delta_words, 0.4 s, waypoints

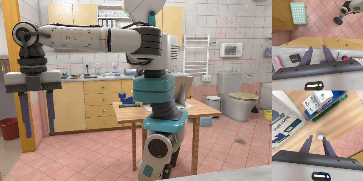R 34 405 1799, 0 100 -1, -83 1 56, 46. L -270 214 515, 0 100 0, 93 0 37, 46. Base. Camera 475, 0 19 98, 100 1 0

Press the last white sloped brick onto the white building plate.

R left 14 down 19 away 17 tipaway 1 ccw 8 L right 0 tipaway 0
